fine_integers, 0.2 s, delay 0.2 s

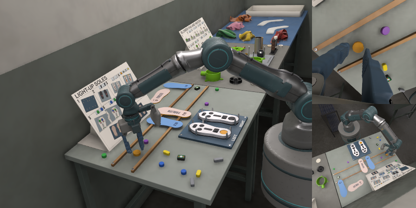R 548 429 839, -5 -8 -100, -51 -86 10, 39. Base. Camera -283 1122 1594, 63 -62 -46, -73 -67 -10
54752,42882,83930,29399,-8055,-386,3901,0,0,0

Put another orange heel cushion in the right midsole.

54863,42722,83625,29399,-8057,-387,3901,7,-12,0
